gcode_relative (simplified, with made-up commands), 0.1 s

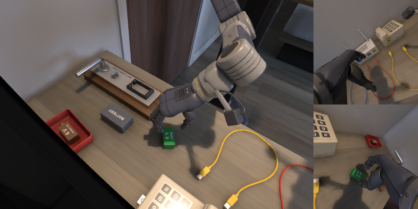R 565 23 836, 0 0 -100, 62 -79 -1, 44, tips 15 17 125, 24 77 126, 7 77 126, -10 40 66, -22 39 60. L 506 352 985, 0 0 -100, -100 0 0, 96, tips 15 12 123, 21 -106 124, 4 -106 125, -13 -107 122, -28 -104 102. Base. Camera 825 138 1288, -51 -33 -79, -59 81 4

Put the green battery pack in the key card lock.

T1 G91 G1 X0.0 Y0.0 Z0.0 A0.0 B0.0 C0.0 S44.2
